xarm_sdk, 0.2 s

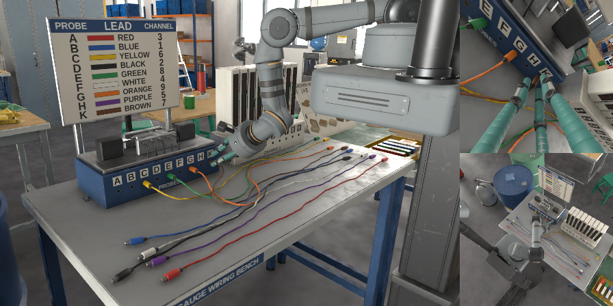R 582 33 67, 81 1 -59, 59 0 81, 27. Base. Camera -257 768 480, 69 -65 -33, -69 -73 0
arm.set_servo_cartesian([582.1, 32.6, 66.7, 126.2, -0.3, 90.2])
arm.set_gripper_position(178)
base.move(0.0, 0.0, 0.0)

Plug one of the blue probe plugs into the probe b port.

arm.set_servo_cartesian([553.9, 44.2, 87.0, 126.2, -0.3, 94.7])
